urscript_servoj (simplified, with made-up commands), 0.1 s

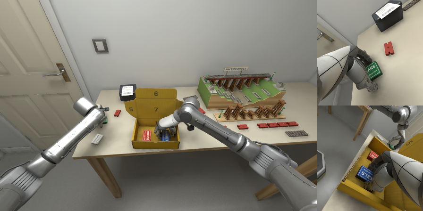R joints 39 33 -44 106 69 -73 -28, 571 -48 871, 0 0 -100, 4 100 0, 35, tips 14 24 134, 25 75 135, 6 75 135, -11 76 131. L joints 30 38 -30 94 19 -76 52, 708 335 868, -1 0 -100, -96 -27 1, 76, tips 11 -5 134, 25 -97 136, 7 -97 136, -11 -97 132. Torso joints 773. Base. Camera 140 -1 1479, 75 -2 -66, -2 -100 0
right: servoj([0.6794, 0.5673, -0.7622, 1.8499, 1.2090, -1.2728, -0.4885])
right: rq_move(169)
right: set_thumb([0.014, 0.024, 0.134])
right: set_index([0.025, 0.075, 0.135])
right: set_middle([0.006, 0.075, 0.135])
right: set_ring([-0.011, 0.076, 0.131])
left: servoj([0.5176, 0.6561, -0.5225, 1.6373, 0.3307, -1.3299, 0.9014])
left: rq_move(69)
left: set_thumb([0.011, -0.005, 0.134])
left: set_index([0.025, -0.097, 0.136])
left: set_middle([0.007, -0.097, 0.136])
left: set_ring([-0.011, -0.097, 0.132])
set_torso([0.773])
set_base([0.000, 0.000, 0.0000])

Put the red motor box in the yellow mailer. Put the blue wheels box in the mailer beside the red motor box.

right: servoj([0.6798, 0.5675, -0.7622, 1.8517, 1.2078, -1.2732, -0.4870])
right: rq_move(205)
right: set_thumb([0.014, 0.031, 0.133])
right: set_index([0.025, 0.071, 0.135])
right: set_middle([0.006, 0.073, 0.135])
right: set_ring([-0.011, 0.075, 0.131])
left: servoj([0.5175, 0.6563, -0.5220, 1.6383, 0.3304, -1.3302, 0.9018])
left: rq_move(75)
left: set_thumb([0.012, -0.008, 0.134])
left: set_index([0.025, -0.095, 0.136])
left: set_middle([0.007, -0.094, 0.136])
left: set_ring([-0.011, -0.095, 0.132])
